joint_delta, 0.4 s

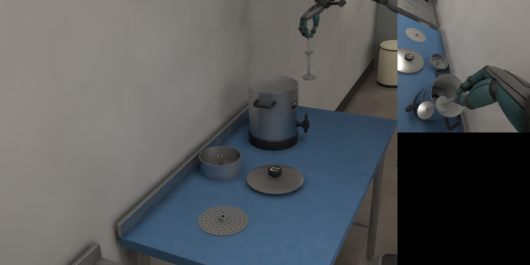R joints 56 32 48 55 4 77 -50, 533 -153 451, 0 0 -100, 85 53 0, 2, tips 13 32 105, 17 46 105, 3 48 105. Torso joints 578. Base. Camera 208 1795 1005, 35 -83 -44, -93 -35 -6

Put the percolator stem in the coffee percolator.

R496502499497497500502498t500506498i500497499m500498499 B518512491
